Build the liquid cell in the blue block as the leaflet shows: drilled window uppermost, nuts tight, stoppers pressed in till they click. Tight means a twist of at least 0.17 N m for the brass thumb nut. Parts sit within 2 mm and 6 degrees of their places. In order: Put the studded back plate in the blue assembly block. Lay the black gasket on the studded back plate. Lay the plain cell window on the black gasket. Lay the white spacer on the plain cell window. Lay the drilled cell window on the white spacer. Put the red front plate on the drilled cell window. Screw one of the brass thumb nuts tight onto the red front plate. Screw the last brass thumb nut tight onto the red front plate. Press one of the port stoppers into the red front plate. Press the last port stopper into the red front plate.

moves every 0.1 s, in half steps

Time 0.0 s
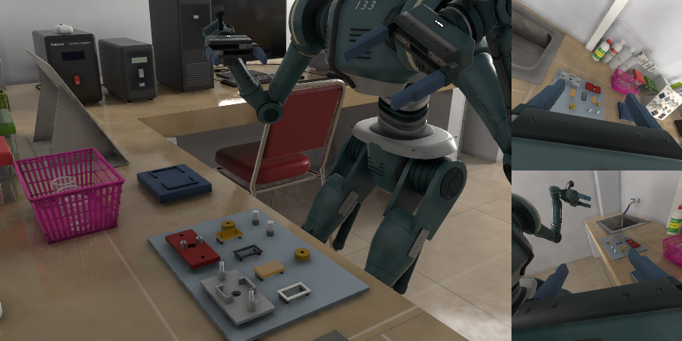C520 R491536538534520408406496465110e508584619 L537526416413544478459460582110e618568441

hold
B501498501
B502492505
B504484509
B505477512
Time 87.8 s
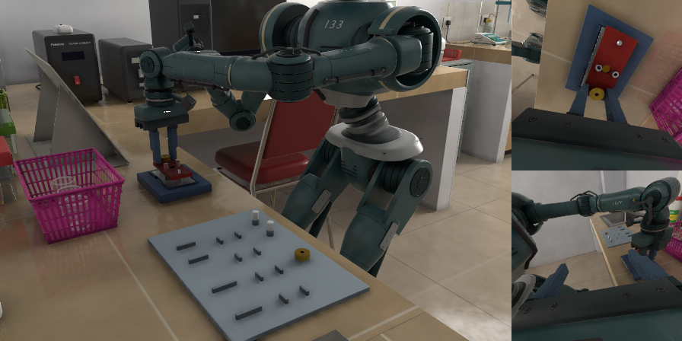C520 R472548554542520412410496456110e486595633 L446588509500600500423500436030e515535476

L500500500500546500486
L500500500500590500500
L500500500499602499500
L500500500499604499500
L500500500499604499500
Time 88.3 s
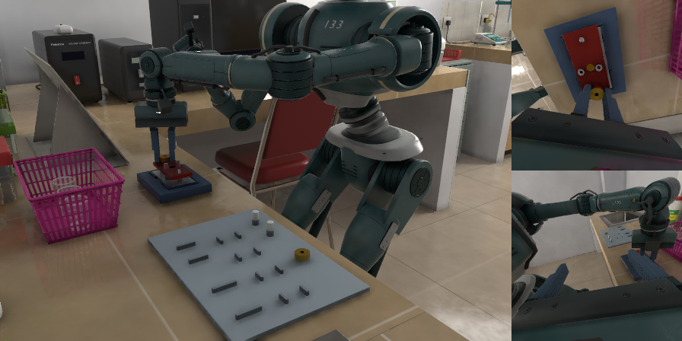C520 R472548554542520412410496456110e486595633 L446588510499600500400499495023e515534476

L500500500499604499493
L501500499500606497504
L501500499500604497500
L501500499499604499500
L501500499499604499500
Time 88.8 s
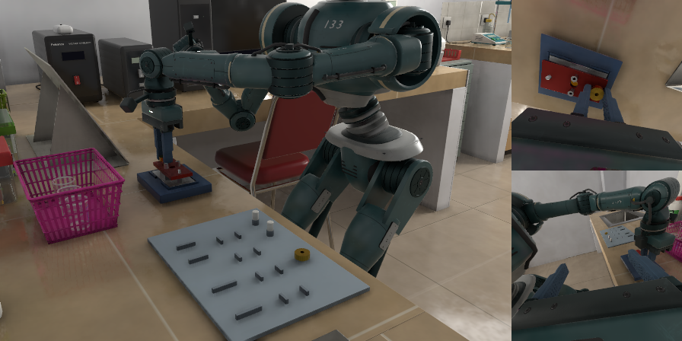C520 R472548554542520412410496456110e486595633 L446588510499600501450499587023e515533476

L501500499499604499500
L501500499499604499500
L501500499497604497500
L501500499496604498500
L501500499497604500500
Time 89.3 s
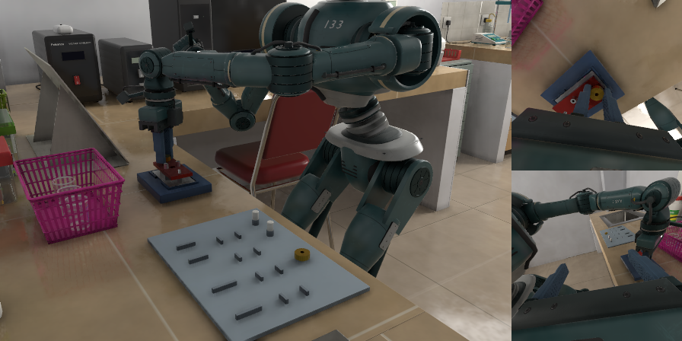C520 R472548554542520412410496456110e486595633 L446588510500600500546500589023e514532476

L503500497499604499500
L502500496499604499500
L500500497499604499500
L500500497499604499500
L500500497499606499500
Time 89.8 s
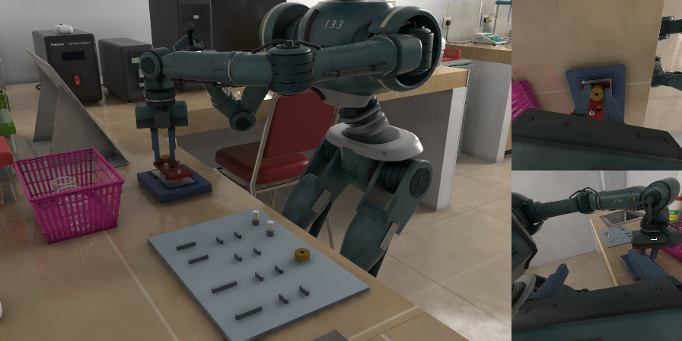C520 R472548554542520412410496456110e486595633 L446588510499600501600500509023e515532476

L500500497497604500500
L500500497497604500500
L500500497499606499500
L500500500500460500500
L501500501501414501490
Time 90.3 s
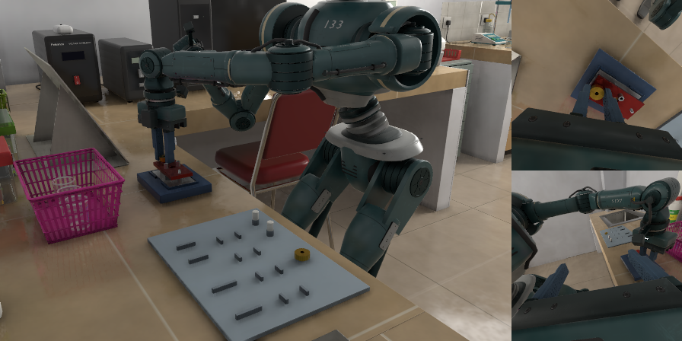C520 R472548554542520412410496456110e486595633 L446588510499600500585501448024e515532476

hold
hold
L501500501500500500504
L501500501500508500490
L501500501500520500500
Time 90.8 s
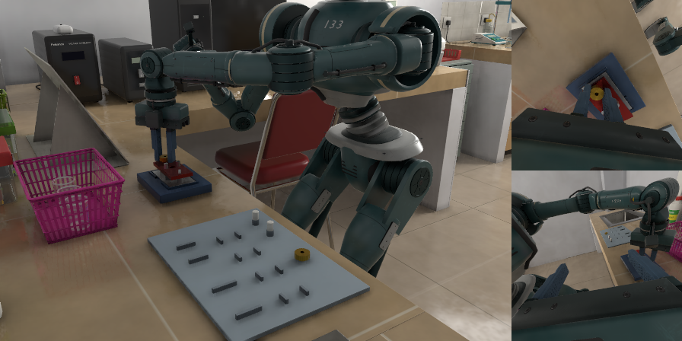C520 R472548554542520412410496456110e486595633 L446588510499600501594501466023e515532476

L500500500500522500500
hold
hold
hold
hold
L500500500500502500511
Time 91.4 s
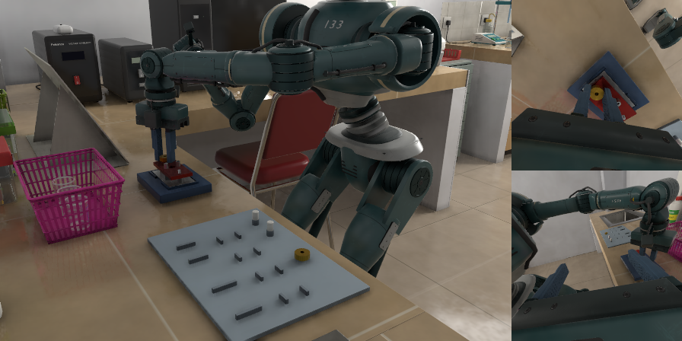C520 R472548554542520412410496456110e486595633 L446588510499600501590501457022e515532476

hold
hold
hold
hold
hold
L501478499
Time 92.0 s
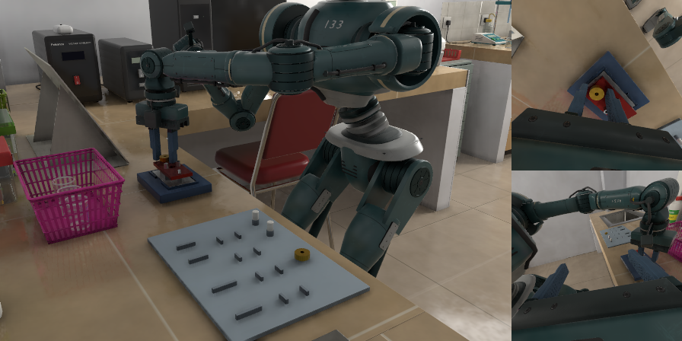C520 R472548554542520412410496456110e486595633 L447588510499600501590501457033e515532476

L506460495500498500500
L516462479500484500500
L531472460500464500500
L546484440501444499500
L557494429501430499500
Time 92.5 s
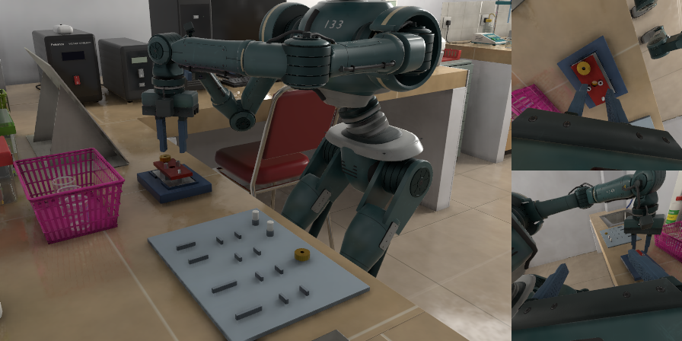C520 R472548554542520412410496456110e486595633 L455580499499600501599501488033e521528466

L563500421501424499500
L564500420501424499500
L566500418501424499500
L566500418499422499500
L564500420499424499500
